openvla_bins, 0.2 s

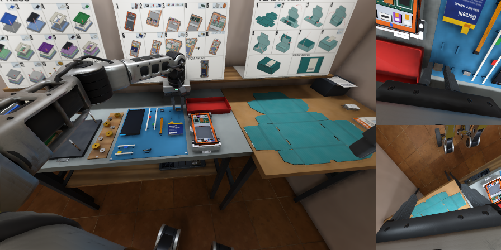R 317 45 184, 0 71 71, -97 -18 18, 110. L -47 -87 627, 0 71 71, -100 6 -7, 28. Base. Head 15 45. Camera 408, 0 -71 -71

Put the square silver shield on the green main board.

128 128 128 128 128 128 255 128 130 131 128 128 128 65 128 128 128 128 128
